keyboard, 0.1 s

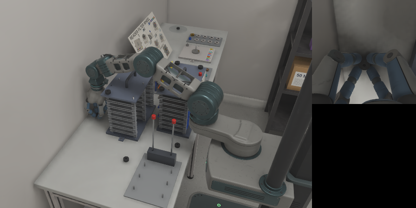R -286 930 1115, -9 100 3, 45 6 -89, 22, tips 0 -20 158, 21 0 158, 0 21 158, -20 0 159. Base. Camera 951, 0 62 79, 100 -1 0

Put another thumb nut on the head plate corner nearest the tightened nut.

> x17 thumb 0 4 -2 index -6 0 -4 middle 0 -6 -4 ring 7 0 -4
